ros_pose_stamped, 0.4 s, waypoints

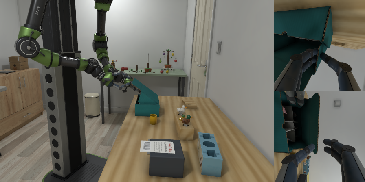R 375 25 200, 91 41 -6, -1 15 99, 22, tips 0 -20 145, 12 19 146, -12 19 146. L 401 189 109, 92 -4 -39, -2 99 -14, 0, tips 0 9 144, 12 -7 146, -12 -8 146. Base. Camera 923 -987 423, -42 87 -24, 90 44 1
right_pose: {position: {x: 0.3746, y: 0.0253, z: 0.1999}, orientation: {x: 0.352, y: 0.636, z: 0.549, w: 0.413}}
right_gripper: {position: 0.0219}
right_thumb: {thumb_x: 0.0000, thumb_y: -0.0201, thumb_z: 0.1450}
right_index: {index_x: 0.0115, index_y: 0.0188, index_z: 0.1464}
right_middle: {middle_x: -0.0115, middle_y: 0.0188, middle_z: 0.1460}
left_pose: {position: {x: 0.4005, y: 0.1892, z: 0.1093}, orientation: {x: -0.045, y: 0.831, z: -0.052, w: 0.552}}
left_gripper: {position: 0.0000}
left_thumb: {thumb_x: 0.0000, thumb_y: 0.0089, thumb_z: 0.1443}
left_index: {index_x: 0.0115, index_y: -0.0067, index_z: 0.1464}
left_middle: {middle_x: -0.0115, middle_y: -0.0078, middle_z: 0.1457}
base: {forward: 0.0000, left: 0.0000, turn_left: 0.000}

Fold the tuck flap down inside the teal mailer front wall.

right_pose: {position: {x: 0.4053, y: 0.0471, z: 0.1851}, orientation: {x: 0.412, y: 0.601, z: 0.565, w: 0.387}}
right_gripper: {position: 0.0133}
right_thumb: {thumb_x: 0.0000, thumb_y: -0.0161, thumb_z: 0.1450}
right_index: {index_x: 0.0115, index_y: 0.0138, index_z: 0.1464}
right_middle: {middle_x: -0.0115, middle_y: 0.0142, middle_z: 0.1460}
left_pose: {position: {x: 0.4007, y: 0.1890, z: 0.1089}, orientation: {x: -0.044, y: 0.831, z: -0.053, w: 0.551}}
left_thumb: {thumb_x: 0.0000, thumb_y: 0.0031, thumb_z: 0.1418}
left_index: {index_x: 0.0115, index_y: 0.0012, index_z: 0.1426}
left_middle: {middle_x: -0.0115, middle_y: -0.0032, middle_z: 0.1438}
base: {forward: 0.0000, left: -0.0001, turn_left: 0.000}
